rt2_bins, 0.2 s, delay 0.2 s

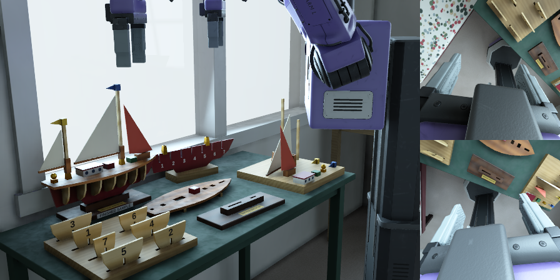R 391 -160 531, 0 0 -100, 0 -100 0, 94. L 506 294 520, 0 0 -100, 0 -100 0, 94. Base. Camera 182 1292 598, 15 -96 -24, -99 -15 -2

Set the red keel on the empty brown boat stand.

0 128 128 128 128 128 128 0 128 129 128 128 128 128 0 128 128 128
